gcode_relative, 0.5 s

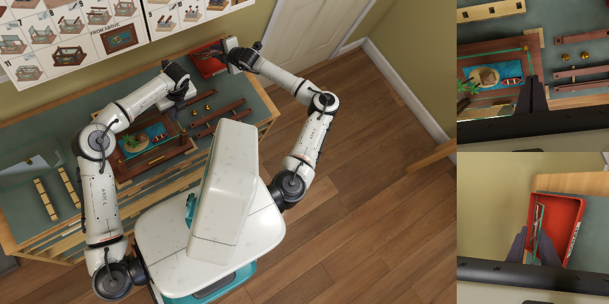R 686 -380 85, 71 6 -70, -70 -5 -71, 25. L 464 -102 131, 0 0 -100, 8 -100 0, 2. Base. Camera -20 146 1237, 24 -30 -92, -45 -87 17

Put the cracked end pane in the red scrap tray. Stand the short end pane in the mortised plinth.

T1 G91 G1 X-11.5 Y-0.6 Z-31.7 A-1.1 B15.6 C-0.2 S36.1
T2 G91 G1 X0.1 Y0.1 Z6.5 A0.0 B0.1 C0.0 S32.1
